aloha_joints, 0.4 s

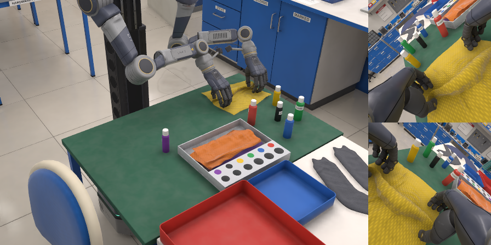R joints -24 42 -80 74 3 -81 92, 341 195 15, 1 6 -100, 99 15 2, 59, tips 15 9 125, 21 84 126, 4 83 125, -13 85 122, -28 87 109. L joints 25 -6 26 103 36 -79 -58, 343 370 15, 1 -5 -100, -99 12 -2, 28, tips 16 -29 123, 21 -70 125, 4 -74 125, -12 -69 121, -28 -71 109. Torso joints 636. Base. Camera 1478 -818 958, -66 48 -57, 58 81 0
[0.441, -0.099, 0.451, 1.794, 0.631, -1.382, -1.010, 0.29, 0.016, -0.029, 0.123, 0.021, -0.070, 0.125, 0.004, -0.074, 0.125, -0.012, -0.069, 0.121, -0.028, -0.071, 0.109, -0.418, 0.738, -1.390, 1.289, 0.058, -1.421, 1.614, 0.62, 0.015, 0.009, 0.125, 0.021, 0.084, 0.126, 0.004, 0.083, 0.125, -0.013, 0.085, 0.122, -0.028, 0.087, 0.109, 0.636, 0.000, 0.000, 0.000]

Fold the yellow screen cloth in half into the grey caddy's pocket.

[0.441, -0.100, 0.452, 1.798, 0.633, -1.384, -1.010, 0.32, 0.016, -0.025, 0.124, 0.021, -0.071, 0.125, 0.004, -0.071, 0.125, -0.012, -0.067, 0.121, -0.028, -0.069, 0.109, -0.416, 0.738, -1.390, 1.292, 0.057, -1.425, 1.613, 0.66, 0.015, 0.007, 0.125, 0.021, 0.085, 0.126, 0.004, 0.086, 0.125, -0.013, 0.086, 0.122, -0.028, 0.087, 0.109, 0.635, 0.000, 0.000, 0.001]
